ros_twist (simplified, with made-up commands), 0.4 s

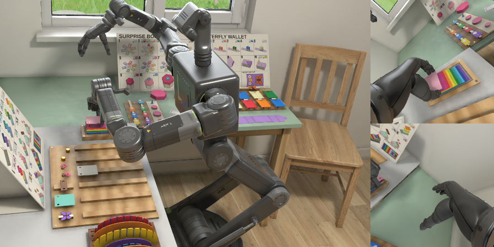R 368 -430 255, 0 0 -100, 100 0 0, 96, tips 15 -12 123, 21 106 124, 4 106 125, -13 107 122, -28 104 102. L 385 -190 68, 1 -1 -100, 7 100 -1, 52, tips 15 -12 124, 23 -79 126, 7 -79 125, -10 -43 56, -22 -41 51. Base. Camera 711 1493 1060, -33 -80 -50, -94 33 10

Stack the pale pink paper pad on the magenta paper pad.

right_twist: {linear: {x: 0.000, y: 0.000, z: 0.000}, angular: {x: 0.00, y: 0.00, z: 0.00}}
right_gripper: {position: 0.096}
right_thumb: {thumb_x: 0.000, thumb_y: 0.000, thumb_z: 0.000}
right_index: {index_x: 0.000, index_y: 0.000, index_z: 0.000}
right_middle: {middle_x: 0.000, middle_y: 0.000, middle_z: 0.000}
right_ring: {ring_x: 0.000, ring_y: 0.000, ring_z: 0.000}
right_little: {little_x: 0.000, little_y: 0.000, little_z: 0.000}
left_twist: {linear: {x: -0.003, y: -0.002, z: -0.008}, angular: {x: 0.00, y: 0.00, z: 0.00}}
left_gripper: {position: 0.037}
left_thumb: {thumb_x: 0.001, thumb_y: -0.005, thumb_z: -0.003}
left_index: {index_x: 0.000, index_y: 0.000, index_z: 0.000}
left_middle: {middle_x: -0.002, middle_y: 0.002, middle_z: -0.002}
left_ring: {ring_x: 0.000, ring_y: 0.000, ring_z: 0.000}
left_little: {little_x: 0.000, little_y: 0.000, little_z: 0.000}
cmd_vel: {linear: {x: 0.000, y: 0.000}, angular: {z: 0.000}}
